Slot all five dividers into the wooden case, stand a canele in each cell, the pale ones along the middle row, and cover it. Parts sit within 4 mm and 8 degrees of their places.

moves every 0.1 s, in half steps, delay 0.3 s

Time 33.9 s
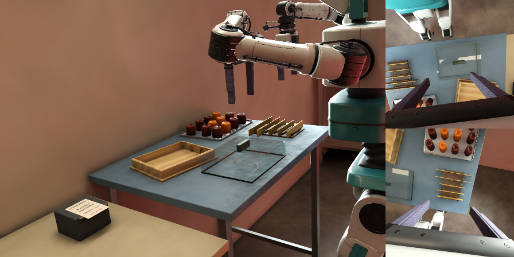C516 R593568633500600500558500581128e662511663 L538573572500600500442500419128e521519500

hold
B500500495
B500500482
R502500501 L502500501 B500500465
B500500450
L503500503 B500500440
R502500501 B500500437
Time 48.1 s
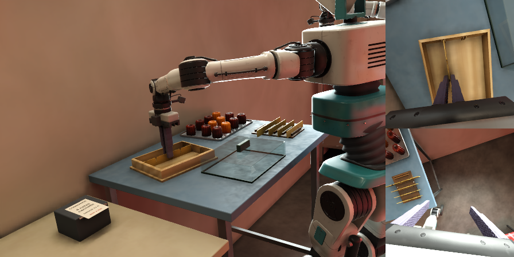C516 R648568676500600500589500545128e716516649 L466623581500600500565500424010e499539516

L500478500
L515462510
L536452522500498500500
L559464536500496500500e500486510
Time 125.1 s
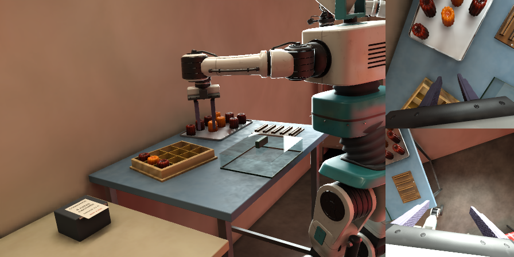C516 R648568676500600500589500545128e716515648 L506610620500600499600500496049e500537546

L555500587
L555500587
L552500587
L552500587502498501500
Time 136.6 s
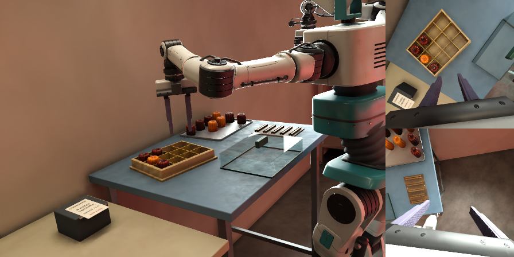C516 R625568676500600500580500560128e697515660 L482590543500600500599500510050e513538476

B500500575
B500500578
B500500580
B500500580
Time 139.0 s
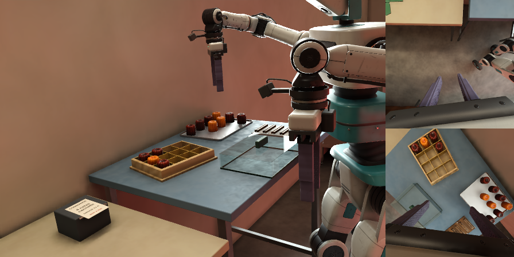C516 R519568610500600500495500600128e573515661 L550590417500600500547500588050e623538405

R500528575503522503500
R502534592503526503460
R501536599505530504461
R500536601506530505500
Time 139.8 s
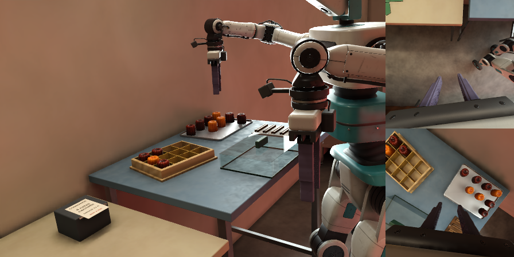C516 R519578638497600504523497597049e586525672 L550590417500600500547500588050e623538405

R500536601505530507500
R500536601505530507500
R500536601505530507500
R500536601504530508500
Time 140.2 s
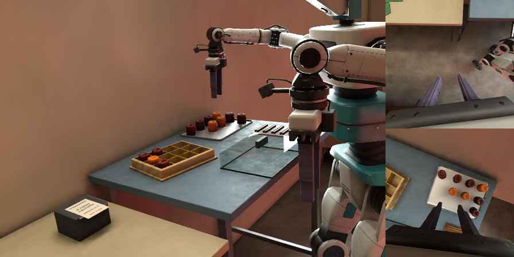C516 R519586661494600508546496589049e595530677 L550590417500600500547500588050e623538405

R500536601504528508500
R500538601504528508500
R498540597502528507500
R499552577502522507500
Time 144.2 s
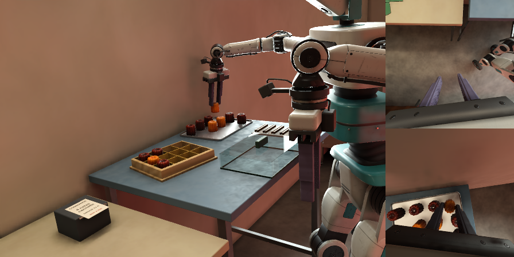C516 R517604702489598516580500560036e599536678 L551590417500600500547500588050e623538405

R459502399498482499500e456480482
R461500400498482499500
R461498400498480499500
R459500399497480500500
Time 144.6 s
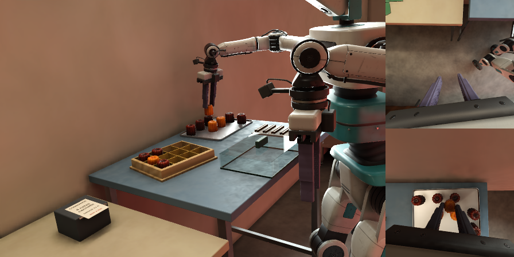C516 R509603681487598514571499571036e593534676 L550590417500600500547500588050e623538405

R459500399497482500500
R461500400500482500500
R461500400500480500500
R461498400499480502500e446486455
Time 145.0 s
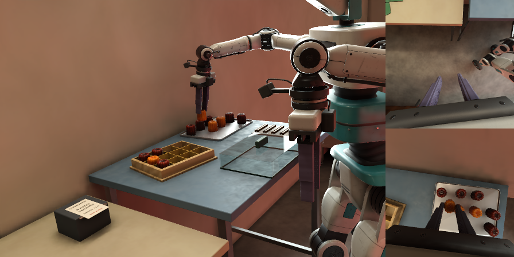C516 R499603658486598511559500580036e581530671 L550590417500600500547500588050e623538405

R461500400499482502500e445488450
R459498402499482502500e445492444
R461500400499482502500e447496441
R459498399499480502500
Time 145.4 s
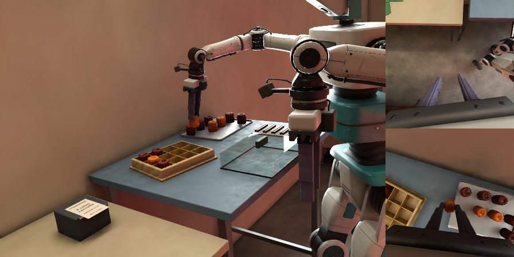C516 R491603636484598509547499588036e569528661 L550590417500600500547500588050e623538405

R459500399500480500500
R459500402499482502500
R459500402499482502500
R459498402500480503500
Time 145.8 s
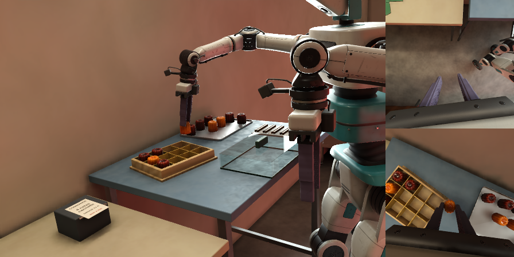C516 R482603613483598506534500594036e557527648 L550590417500600500547500588050e623538405

R461498400500480503500
R463498407500482503500
R467500418500486503500
R476502444500490503500
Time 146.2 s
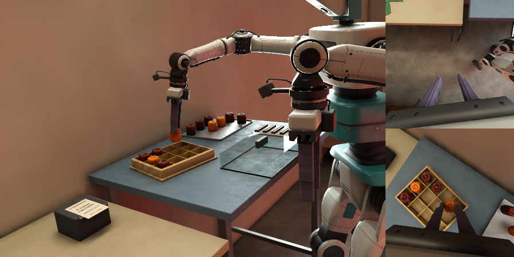C516 R474603594482598504522500598036e547528630 L550590417500600500547500588050e623538405

R487504469500494503500
R495504488
hold
hold
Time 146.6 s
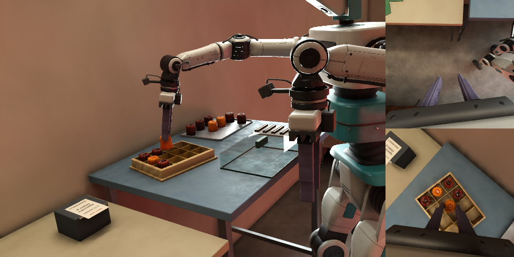C516 R466603573481598502508500600036e542531611 L550590417500600500547500588050e623538405

hold
hold
hold
hold
R497498500
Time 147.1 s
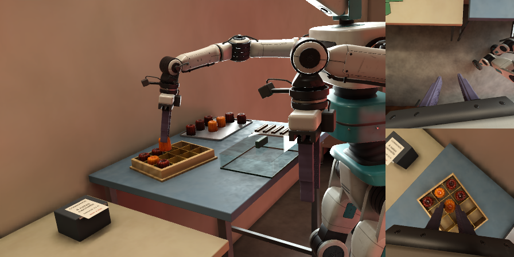C516 R465603571480598502507500600036e542532610 L550590417500600500547500588050e623538405

hold
R500500500
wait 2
R500508500
R500518500
R501534498500498500500
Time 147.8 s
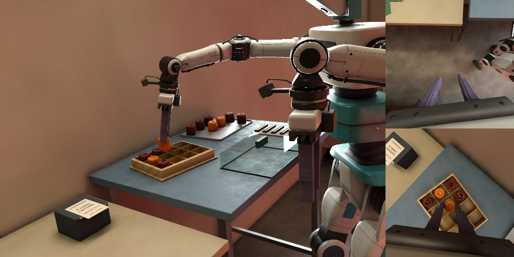C516 R465603571480598502507500600036e542532610 L550590417500600500547500588050e623538405

R503548497
R503548497
R501538496
R500526497
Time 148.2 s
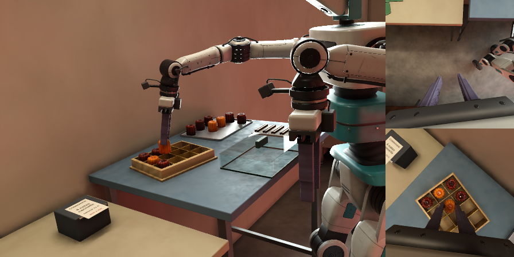C516 R465607571480598501507500600036e542534610 L550590417500600500547500588050e623538405

R500518500
hold
R500502500
hold
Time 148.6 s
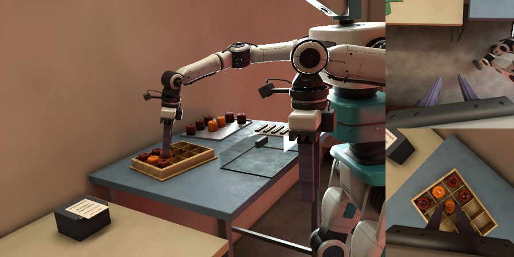C516 R465616571480598501507500600036e542539609 L550590417500600500547500588050e623538405

hold
R500500500498500499513
hold
hold
hold
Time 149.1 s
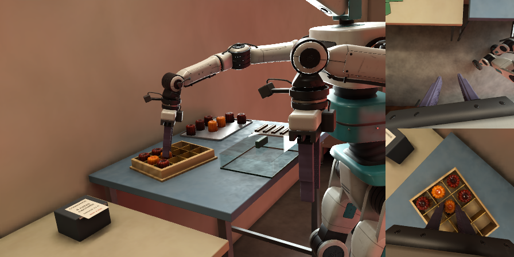C516 R465617571480598501507500600036e542539609 L550590417500600500547500588050e623538405

hold
hold
R500492500
R500480500
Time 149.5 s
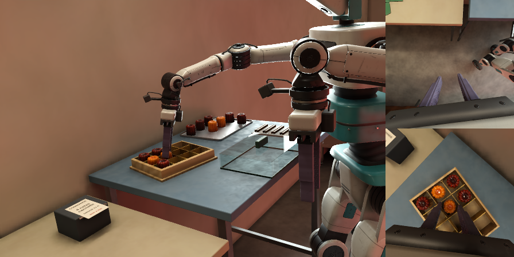C516 R465617571480598501507501600049e542539609 L550590417500600500547500588050e623538405

R503468515500504500500
R511464543500510497500
R517472574498516496500e510470563
R523488594497520495500
R526498604497522495500
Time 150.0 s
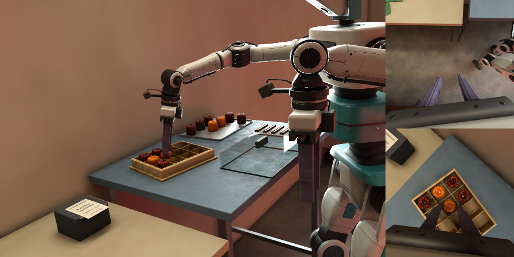C516 R465613572480598501508500600049e542537611 L550590417500600500547500588050e623538405

R527502605497524495500
R527500605497524495500
R527500605498524493500
R526500607499524494500
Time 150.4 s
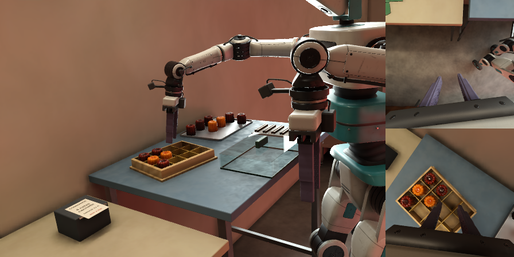C516 R469610588483599502520502598049e545532627 L550590417500600500547500588050e623538405

R526502607499522494500
R527502605499522494500
R526500604499524494500
R524500606499524494500
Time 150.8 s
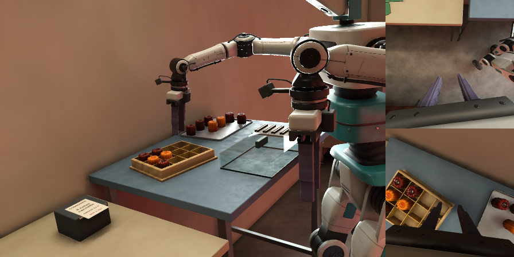C516 R475610612487599502538503593049e553532643 L550590417500600500547500588050e623538405

R526500607499524494500
R525502601501522496500e524500528
R523502594501520496500e518500520
R517508571500516497500e513504513
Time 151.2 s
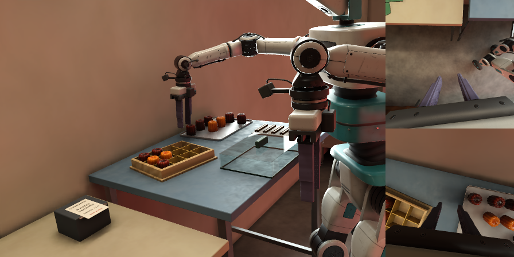C516 R482610639492600503556502583049e560533653 L550590417500600500547500588050e623538405

R509518536500510500500
R503518513
R500510503
hold
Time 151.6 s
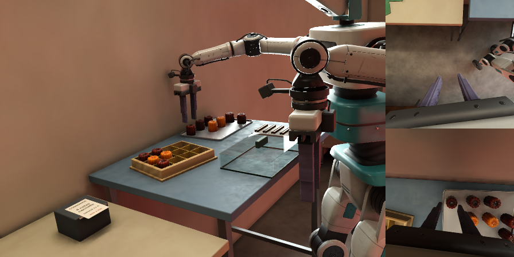C516 R487611659496600503568500573049e564534658 L551590417500600500547500588050e623538405

hold
hold
hold
hold
hold
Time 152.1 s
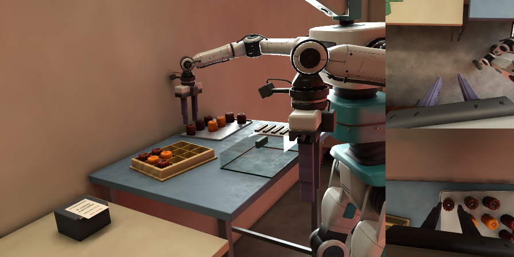C516 R487613660495600504569500572049e565535659 L550590417500600500547500588050e623538405

R500500497
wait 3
R498510496
R498520493501500498500
R498526496
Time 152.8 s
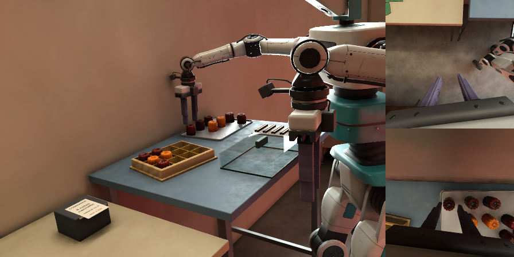C516 R487613660495600504569500572049e564535659 L550590417500600500547500588050e623538405

R498524499
R501514498
R500504500
hold
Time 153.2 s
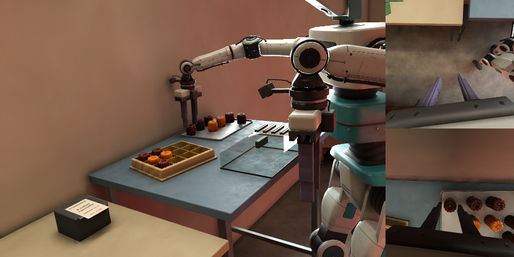C516 R487618659496600505569499572049e563536657 L550590417500600500547500588050e623538405

R500500500500500500493
hold
hold
hold
hold
